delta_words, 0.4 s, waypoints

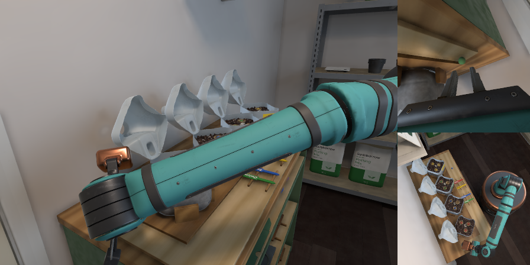R -192 379 468, -24 64 73, -95 0 -31, 29. Camera 436, -1 36 93, 100 2 0

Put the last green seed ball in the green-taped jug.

R left 3 down 29 away 10
